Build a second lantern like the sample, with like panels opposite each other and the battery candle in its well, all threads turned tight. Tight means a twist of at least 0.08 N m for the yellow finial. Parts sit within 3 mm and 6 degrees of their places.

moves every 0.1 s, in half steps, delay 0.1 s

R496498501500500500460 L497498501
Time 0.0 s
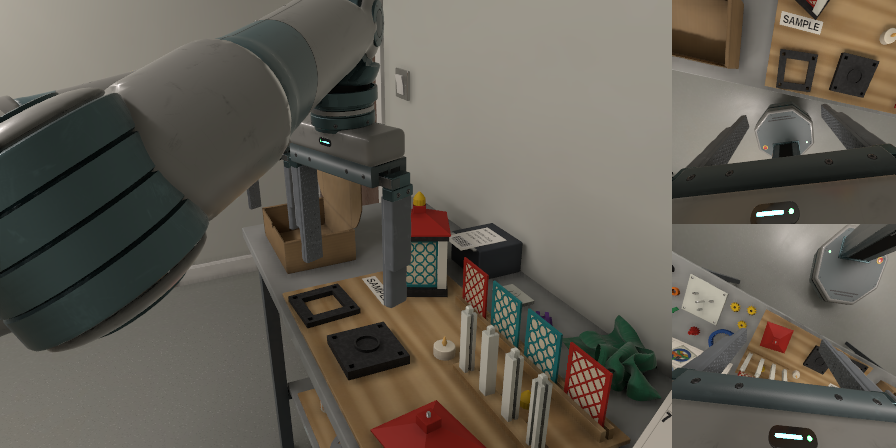C524 R495578387500600500436500577128e462524310 L461604496500600500564500423128e403549558

R502498507500502500460 L492492506
R509500519500504500460 L487482515
R521518540500514500469 L474476536
R535544563500530500500 L457478564
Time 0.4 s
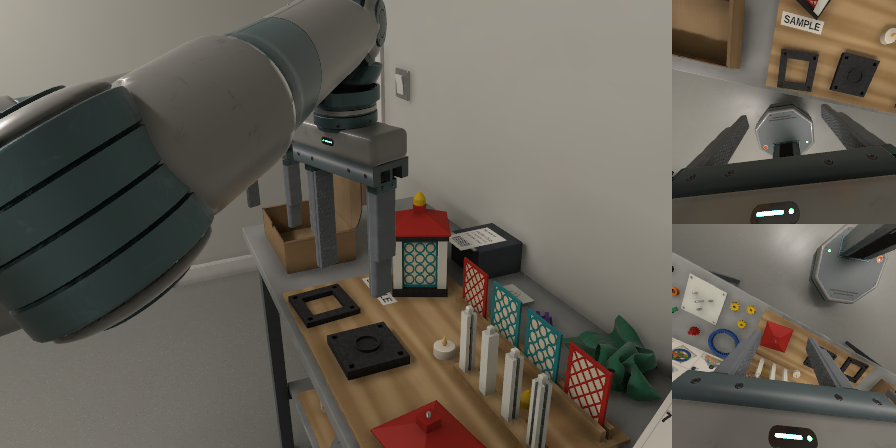C524 R497579389500600500437500578057e463522312 L459602498500600500564500423128e401548559

R546570581500552500500 L441482591e427488567
R553586594501572498500 L429488608e404472579
R555594599501586498500 L422490616e391472583
R557598601501592498500 L420490618
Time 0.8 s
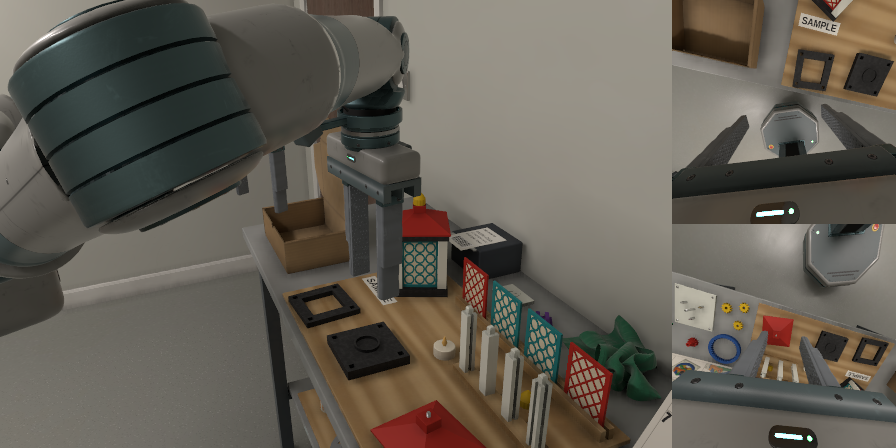C524 R504590402499600499465501594057e471512325 L450600512500600500564500423128e388545570

R559600600503596499500 L423492612
R561602600503598497500 L430492604
R561602600503598497500 L439498590
R560602602501598496500 L449502576
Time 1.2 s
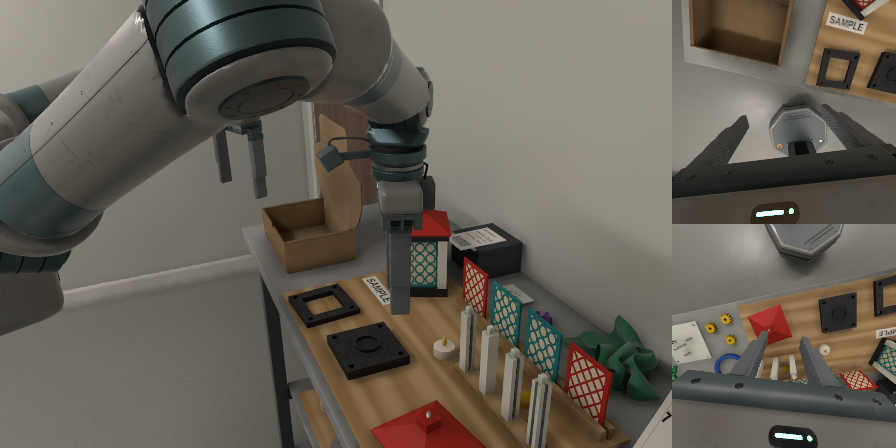C524 R513605417499600499514501599057e482505346 L439599529500600500564500423128e372545580

R559600602501598496500 L460508557
R559600602501598496500 L471514539
R559600602503598497500e566540644 L482514524
R561600600503598497500e565558635
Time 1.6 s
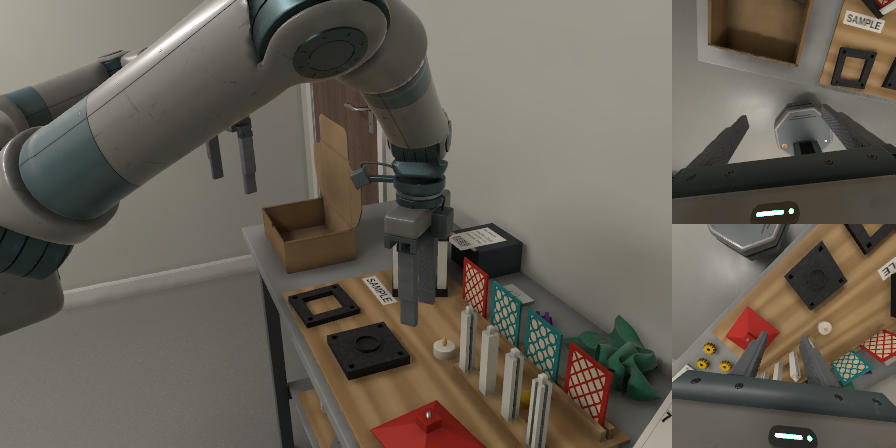C524 R522621433500600499560501580057e492505370 L434601536500600500564500423128e365547583

R558598597503592499500e563580616
R555592592503584499500e553578613 L496500499
R549584580503568499500e542574601
R540572567503550497500
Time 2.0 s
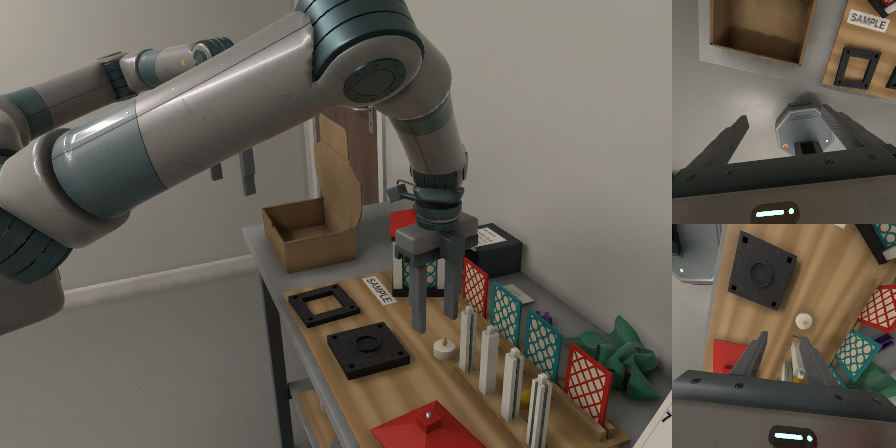C524 R530636447499600499589501545057e500516387 L434602537500600500564500423128e364547584

R529558549501530496500
R519546533501516496500
R509532519
hold
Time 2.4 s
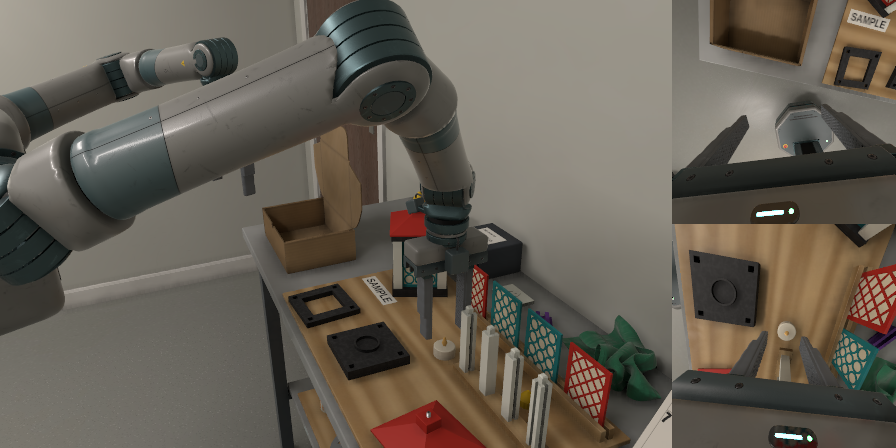C524 R534644454500600499594500533057e502522396 L434602537500600500564500423128e364547584

hold
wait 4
R497496497 L496498499
hold
hold
